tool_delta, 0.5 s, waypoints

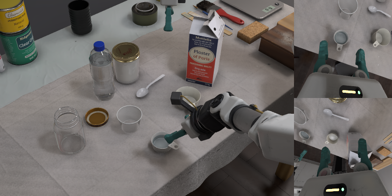R 55 621 971, 0 100 0, 8 0 100, 72. L 75 759 669, -49 77 41, 64 0 76, 72. Camera 1770, -1 70 72, 100 1 0

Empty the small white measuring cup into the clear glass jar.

R500501519500500500500 L488500515
